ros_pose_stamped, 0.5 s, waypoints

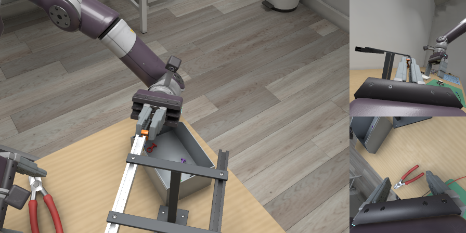R 496 -229 933, 22 35 -91, 28 -92 -29, 94. L 632 -52 983, 13 -90 41, -99 -14 2, 12. Camera 784 -414 1481, -18 62 -76, 94 33 5
right_pose: {position: {x: 0.4958, y: -0.2291, z: 0.9334}, orientation: {x: -0.970, y: -0.120, z: -0.132, w: 0.165}}
right_gripper: {position: 0.0940}
left_pose: {position: {x: 0.6317, y: -0.0524, z: 0.9827}, orientation: {x: 0.416, y: -0.350, z: 0.629, w: 0.555}}
left_gripper: {position: 0.0124}

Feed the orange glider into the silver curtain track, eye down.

right_pose: {position: {x: 0.4950, y: -0.2294, z: 0.9337}, orientation: {x: -0.970, y: -0.120, z: -0.132, w: 0.165}}
left_pose: {position: {x: 0.6308, y: -0.0578, z: 0.9834}, orientation: {x: 0.399, y: -0.358, z: 0.628, w: 0.564}}
left_gripper: {position: 0.0029}
